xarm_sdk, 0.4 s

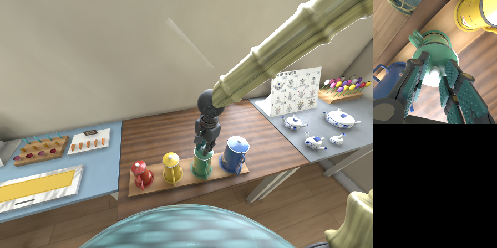R 476 -90 998, 0 0 -100, 77 64 0, 27. Base. Camera 131 -3 1488, 70 -2 -71, -3 -100 0
arm.set_servo_cartesian([475.6, -90.0, 997.7, 179.8, 0.0, 129.9])
arm.set_gripper_position(206)
base.move(0.0, 0.0, 0.0)

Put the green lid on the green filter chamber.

arm.set_servo_cartesian([475.7, -90.4, 1001.1, 179.7, 0.0, 129.9])
arm.set_gripper_position(213)
